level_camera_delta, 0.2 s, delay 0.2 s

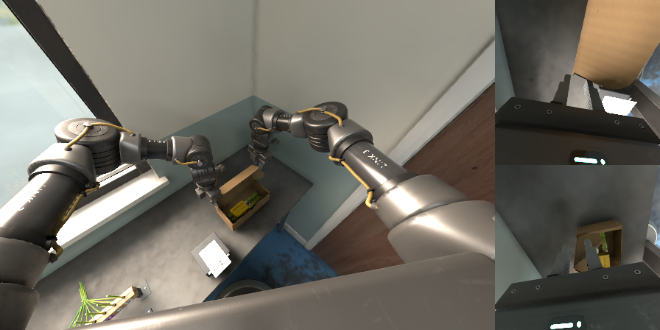R 50 634 541, -5 100 6, 67 7 -74, 27. L -155 634 352, -5 100 5, 67 7 -74, 27. Base. Head -9 49. Camera 816, 0 76 65, 100 0 0

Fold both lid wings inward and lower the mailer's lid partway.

R488505487505504505500 L512505510506496504501 B500500500
